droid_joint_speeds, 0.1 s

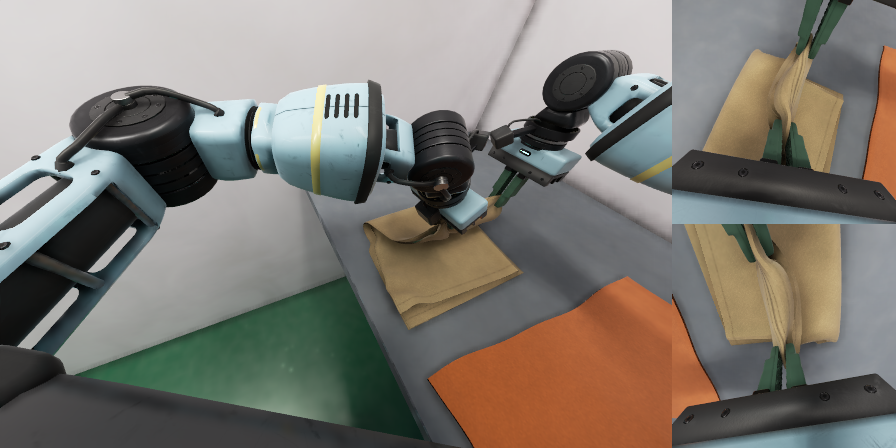R joints 122 38 -77 76 90 -103 95, 605 -269 925, -4 5 -100, 84 54 -1, 7. L joints 130 1 -94 86 -102 59 37, 538 -164 917, 33 -44 -84, -80 -60 -1, 7. Torso joints 333. Base. Head 8 48. Camera 216 11 1231, 66 9 -74, 14 -99 0

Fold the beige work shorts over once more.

[-0.07, 0.13, 0.01, 0.21, 0.00, 0.04, 0.07, 0.95, -0.03, -0.05, -0.02, 0.05, -0.07, -0.03, 0.08, 0.96, 0.000, 0.000, 0.000, 0.00, 0.00, 0.00]
